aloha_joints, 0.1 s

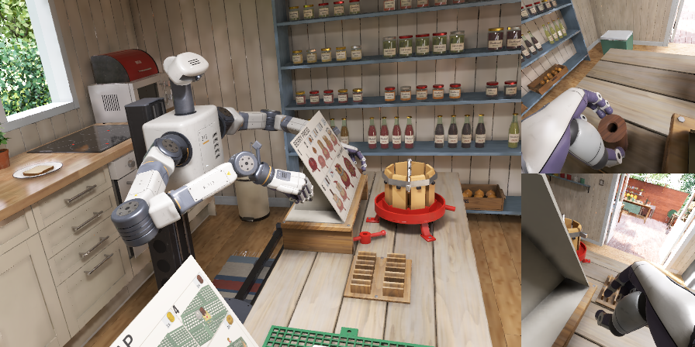R joints 47 73 -38 127 65 -54 56, 520 -225 212, 18 44 -88, 97 5 22, 13, tips 16 27 124, 16 67 126, 6 43 74, -10 40 66, -21 39 59. L joints 50 70 -59 110 38 -63 101, 591 366 83, 31 -31 -90, -71 -71 0, 56, tips 15 -11 124, 24 -82 125, 6 -83 125, -10 -40 66, -21 -39 60. Torso joints 620. Base. Camera 850 -1412 744, -34 88 -34, 94 32 -11
[0.881, 1.222, -1.022, 1.925, 0.666, -1.099, 1.754, 0.58, 0.015, -0.011, 0.124, 0.024, -0.082, 0.125, 0.006, -0.083, 0.125, -0.010, -0.040, 0.066, -0.021, -0.039, 0.060, 0.818, 1.265, -0.670, 2.210, 1.137, -0.935, 0.970, 0.13, 0.016, 0.027, 0.124, 0.016, 0.067, 0.126, 0.006, 0.043, 0.074, -0.010, 0.040, 0.066, -0.021, 0.039, 0.059, 0.620, 0.000, 0.000, 0.000]

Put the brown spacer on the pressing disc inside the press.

[0.875, 1.220, -1.024, 1.924, 0.658, -1.095, 1.760, 0.50, 0.015, -0.016, 0.124, 0.024, -0.077, 0.125, 0.006, -0.079, 0.125, -0.010, -0.041, 0.066, -0.021, -0.039, 0.060, 0.818, 1.266, -0.670, 2.210, 1.137, -0.935, 0.970, 0.13, 0.016, 0.027, 0.124, 0.016, 0.066, 0.126, 0.006, 0.044, 0.074, -0.010, 0.040, 0.066, -0.021, 0.039, 0.059, 0.620, 0.000, 0.000, 0.000]
